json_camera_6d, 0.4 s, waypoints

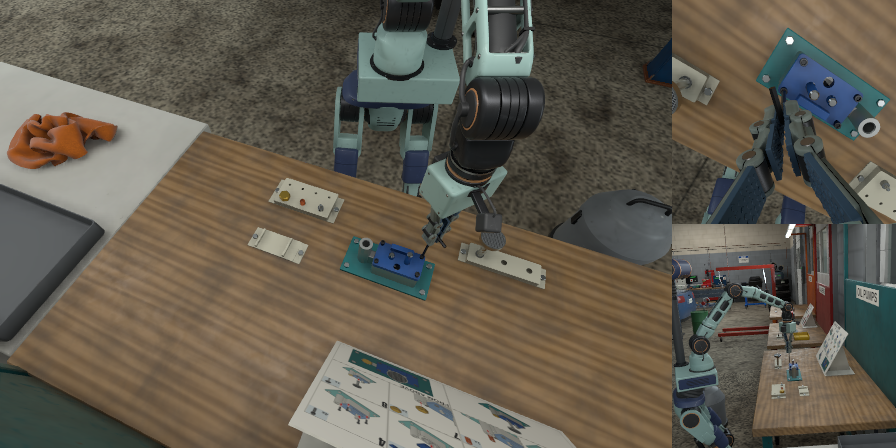R 180 18 605, -1 52 85, -89 38 -24, 4. Base. Camera 681, 1 -52 -85
{"arm": {"position": [0.180, 0.018, 0.605], "rotation": [0.446, 0.765, -0.464, -0.895, 0.378, -0.236], "gripper": 0.004}, "base": [0.000, 0.000, 0.000]}

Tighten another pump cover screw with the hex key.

{"arm": {"position": [0.180, 0.013, 0.596], "rotation": [0.976, 0.189, -0.108, -0.218, 0.833, -0.509], "gripper": 0.000}, "base": [0.000, 0.000, 0.000]}
